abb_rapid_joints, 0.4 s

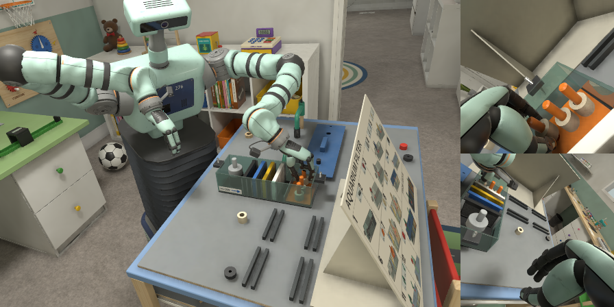R joints 153 74 -112 140 101 -79 121, 460 -133 920, 0 0 -100, 100 0 0, 17, tips 12 24 105, 20 54 105, 5 55 106. L joints 107 47 -85 89 83 -109 139, 683 147 807, 14 10 -99, -81 -56 -17, 13, tips 12 -20 105, 13 -54 106, 6 -38 54. Torso joints 96. Base. Camera 1226 -375 1364, -75 41 -52, 54 84 -11
T_ROB_R: MoveAbsJ [153.3,74.1,-112.4,140.2,100.7,-79.0,120.9], vmax, fine, tool0;
T_ROB_R: g_MoveTo 17.2;
T_ROB_R: Set_thumb [12.4,24.4,104.7];
T_ROB_R: Set_index [19.6,53.8,105.3];
T_ROB_R: Set_middle [5.1,54.5,105.7];
T_ROB_L: MoveAbsJ [106.5,46.9,-85.2,89.5,83.4,-108.6,139.2], vmax, fine, tool0;
T_ROB_L: g_MoveTo 13.0;
T_ROB_L: Set_thumb [12.3,-20.3,104.6];
T_ROB_L: Set_index [12.6,-54.3,105.7];
T_ROB_L: Set_middle [5.6,-37.5,53.6];
Set_torso [96.4];
Set_base [0.0,0.0,0.0];

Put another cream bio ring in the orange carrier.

T_ROB_R: g_MoveTo 17.4;
T_ROB_R: Set_thumb [12.5,25.0,104.7];
T_ROB_R: Set_middle [5.1,53.8,105.7];
T_ROB_L: MoveAbsJ [107.0,47.2,-84.9,89.7,84.1,-109.0,139.1], vmax, fine, tool0;
T_ROB_L: g_MoveTo 18.4;
T_ROB_L: Set_thumb [12.2,-17.3,104.6];
T_ROB_L: Set_index [12.7,-58.4,105.7];
T_ROB_L: Set_middle [5.5,-37.6,53.5];
Set_base [-0.1,0.1,0.0];
